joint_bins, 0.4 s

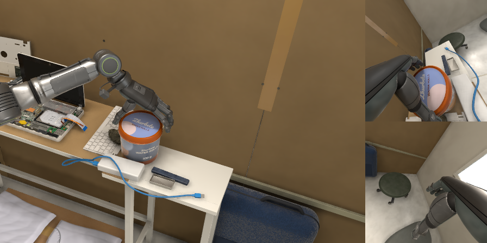R joints 28 47 96 43 -84 12, 688 -495 233, 0 0 -100, 100 0 0, 114, tips 18 -13 147, 25 124 148, 5 125 149, -15 125 145, -33 123 122. L joints 23 48 77 66 -72 -34, 665 541 127, 0 1 -100, -87 50 0, 114, tips 17 30 137, 25 -141 138, 5 -142 138, -15 -142 134, -33 -137 112. Torso joints 762. Camera 262 -434 1067, 37 66 -65, 90 -42 9

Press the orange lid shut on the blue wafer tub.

128 128 128 128 128 128 255 128 128 128 128 128 128 128 128 128 128 128 128 128 128 128 130 135 136 132 122 137 255 128 121 132 128 135 133 128 135 133 128 135 133 128 136 135 128
